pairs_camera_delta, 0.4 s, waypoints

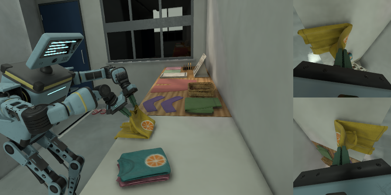R -102 97 1042, 61 61 51, -78 57 25, 3. L -76 45 1175, 43 87 -25, 73 -50 -47, 3. Base. Camera 556, -7 -95 -31

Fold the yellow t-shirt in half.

R: position x=-16 y=+20 z=+11 rotation rx=-0.2 ry=-0.8 rz=-4.8 grip=-2 | L: position x=-17 y=+21 z=+11 rotation rx=-1.2 ry=+3.4 rz=-3.0 grip=-1 | base forward=+0 left=+0 turn_left=+0.0
